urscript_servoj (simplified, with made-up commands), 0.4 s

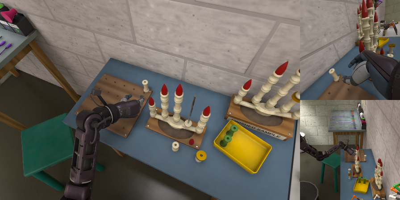R joints 36 4 14 87 -41 -70 100, 628 -381 102, 80 -16 -58, -20 -98 0, 17, tips 13 19 104, 13 60 106, 6 36 62, -8 34 55, -18 33 50. Torso joints 571. Base. Camera 270 -460 672, 51 4 -86, -6 -100 -8
servoj([0.6255, 0.0664, 0.2434, 1.5190, -0.7193, -1.2151, 1.7481])
rq_move(202)
set_thumb([0.013, 0.019, 0.104])
set_index([0.013, 0.060, 0.106])
set_middle([0.006, 0.036, 0.062])
set_ring([-0.008, 0.034, 0.055])
set_little([-0.018, 0.033, 0.050])
set_torso([0.571])
set_base([0.000, 0.000, 0.0000])

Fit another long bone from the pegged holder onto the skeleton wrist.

servoj([0.7481, 0.2238, 0.1150, 1.1518, -0.6250, -1.0630, 1.9324])
rq_move(200)
set_ring([-0.008, 0.034, 0.056])
set_little([-0.017, 0.033, 0.049])
